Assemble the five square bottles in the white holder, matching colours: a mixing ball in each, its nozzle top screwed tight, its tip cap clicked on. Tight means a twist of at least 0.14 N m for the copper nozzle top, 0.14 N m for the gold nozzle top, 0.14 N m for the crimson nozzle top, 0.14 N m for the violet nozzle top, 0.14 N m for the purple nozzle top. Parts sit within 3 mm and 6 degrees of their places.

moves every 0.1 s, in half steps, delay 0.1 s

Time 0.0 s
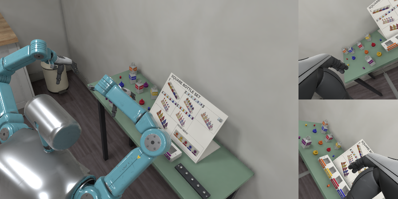C541 R482698461500600500560500580096t515488623i521606624m504606625e516670390 L410696512500600500440500420096t515512623i521394624m504394625e333687494

hold
B504500496
B516499484
B530498470
B543498457
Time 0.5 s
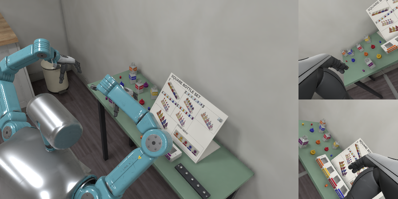C541 R487698461501600500562499578096t515488623i521606624m504606625e518670389 L416695514501600501438501422096t515512623i521394624m504394625e338687497

B552497449
B556496444
B555496445
B550496449
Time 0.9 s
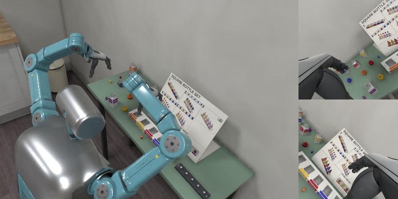C541 R516698464500600500574500567096t515488623i521606624m504606625e533670388 L454696528500600500426500433096t515512623i521394624m504394625e371687522

B542497458
B529498470
B514499485
hold
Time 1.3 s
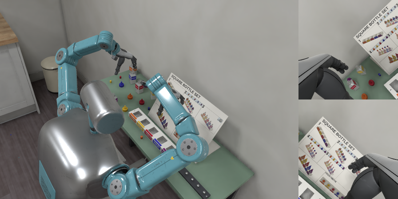C541 R537699463500600500581500558096t515488623i521606624m504606625e546670384 L483696533500600500419500442096t515512623i521394624m504394625e403687539

hold
hold
hold
hold
